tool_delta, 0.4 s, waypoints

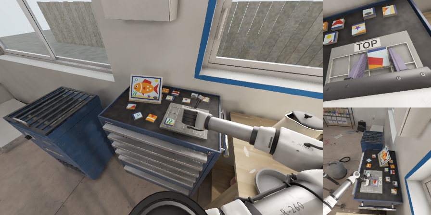R 176 475 495, 27 60 75, 94 0 -34, 56. Base. Camera 1468, 0 66 75, 100 0 0

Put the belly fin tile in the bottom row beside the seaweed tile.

R528505493500500501505
